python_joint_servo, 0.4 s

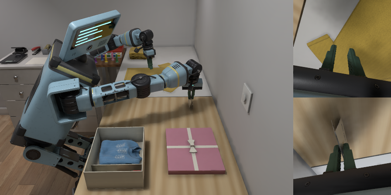R joints 127 4 -75 20 86 -90 -55, 736 -156 860, 7 19 -98, -95 32 -1, 8. L joints 134 35 -81 86 -83 98 -127, 590 182 940, 7 -10 -99, 0 99 -10, 26. Torso joints 278. Base. Camera 179 -1295 1581, 21 84 -50, 96 -27 -4
right.servo_j([2.216, 0.076, -1.305, 0.356, 1.493, -1.575, -0.964])
right.gripper.move(0.008)
left.servo_j([2.341, 0.608, -1.408, 1.493, -1.449, 1.713, -2.221])
left.gripper.move(0.026)
torso.move(0.278)
base.move(0.000, 0.000, 0.000)

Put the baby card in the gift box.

right.servo_j([2.243, 0.163, -1.281, 0.512, 1.498, -1.648, -0.894])
right.gripper.move(0.006)
